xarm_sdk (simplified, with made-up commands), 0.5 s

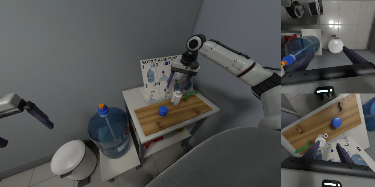R 438 -457 150, 10 5 -99, 69 72 11, 73. L 504 249 155, 0 0 -100, 0 100 0, 128. Base. Head -30 41. Camera 143 -42 508, 65 -37 -66, -50 -87 0
right.set_servo_cartesian([438.3, -456.7, 150.3, 173.7, 2.3, 135.8])
right.set_gripper_position(488)
left.set_servo_cartesian([504.2, 248.5, 154.7, -180.0, 0.0, -179.9])
left.set_gripper_position(850)
base.move(0.0, 0.0, 0.0)
head.move(-29.9, 41.3)

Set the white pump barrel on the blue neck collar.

right.set_servo_cartesian([428.0, -493.4, 138.6, 179.8, 0.0, 130.9])
left.set_servo_cartesian([504.0, 248.3, 154.7, -180.0, 0.0, -179.9])
head.move(-29.8, 41.3)
